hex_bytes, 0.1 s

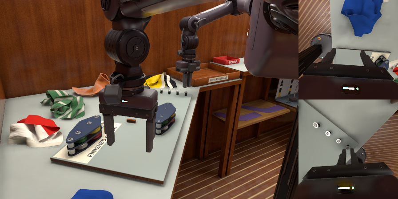R 186 343 1056, 0 100 -1, 90 0 44, 13. L -42 268 421, 0 100 0, -96 0 28, 79. Base. Camera 416, 0 37 93, 100 0 0

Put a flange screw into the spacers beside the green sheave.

8037F7812800800800E0980380880580080080047A800800800
